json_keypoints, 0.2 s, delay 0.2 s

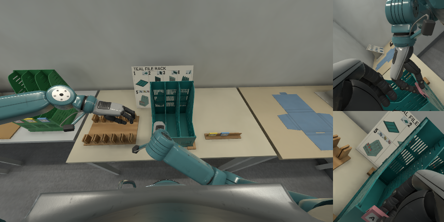R 356 27 160, 6 2 -100, 100 -4 5, 3, tips 14 37 124, 21 54 126, 4 56 126. L 378 157 270, 5 -31 -95, -5 95 -31, 18, tips 15 -31 124, 21 -63 125, 4 -63 125. Base. Camera 118 -3 681, 60 -2 -80, -4 -100 0
{"right": {"points": [349.2, 24.4, 279.9, 344.5, 27.4, 159.5, 367.4, 26.4, 160.7], "thumb": [14.5, 36.9, 124.5], "index": [20.8, 54.1, 126.3], "middle": [3.7, 55.6, 125.7]}, "left": {"points": [371.1, 194.3, 383.8, 376.6, 174.8, 264.0, 378.5, 139.0, 275.9], "thumb": [15.2, -30.6, 124.4], "index": [21.1, -63.3, 125.1], "middle": [3.9, -63.5, 125.2]}, "base": [0.0, 0.0, 0.000]}

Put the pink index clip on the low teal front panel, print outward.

{"right": {"points": [349.0, 24.1, 275.2, 345.8, 27.2, 154.8, 365.7, 26.3, 155.9], "thumb": [15.9, 49.1, 120.4], "index": [20.1, 44.0, 122.5], "middle": [4.0, 51.7, 123.9]}, "left": {"points": [371.1, 194.5, 383.5, 376.6, 175.0, 263.8, 378.5, 139.2, 275.6], "thumb": [15.3, -30.8, 124.4], "index": [21.1, -62.8, 125.2], "middle": [3.9, -62.9, 125.2]}, "base": [-0.2, 0.2, 0.000]}
